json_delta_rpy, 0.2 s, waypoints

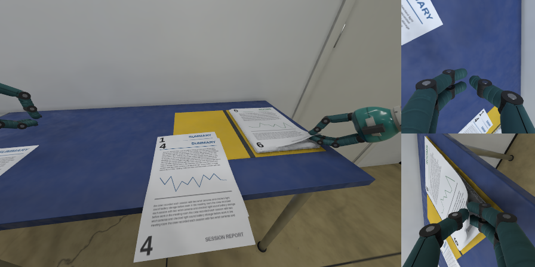R 542 -367 791, 58 47 -67, -50 -44 -75, 0, tips 0 -7 147, 12 7 147, -12 6 148. L 509 451 868, 47 -19 -86, 81 -30 50, 3, tips 0 11 145, 12 -10 147, -12 -10 147. Base. Head 0 35. Camera 195 0 1036, 82 0 -57, 0 -100 0

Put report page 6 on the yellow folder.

{"right": {"position": {"x": 1.1, "y": -0.1, "z": -1.1}, "grip": 0.07, "thumb": {"thumb_x": 0.0, "thumb_y": -8.0, "thumb_z": -2.0}, "index": {"index_x": 0.0, "index_y": 7.0, "index_z": -1.0}, "middle": {"middle_x": 0.0, "middle_y": 8.0, "middle_z": -1.0}}, "left": {"position": {"x": 0.6, "y": -0.8, "z": -0.3}, "grip": 0.03, "thumb": {"thumb_x": 0.0, "thumb_y": 0.2, "thumb_z": 0.1}, "index": {"index_x": 0.0, "index_y": 0.1, "index_z": 0.0}, "middle": {"middle_x": 0.0, "middle_y": 0.3, "middle_z": -0.1}}, "base": {"forward": -0.4, "left": 0.3, "turn_left": 0.0}}
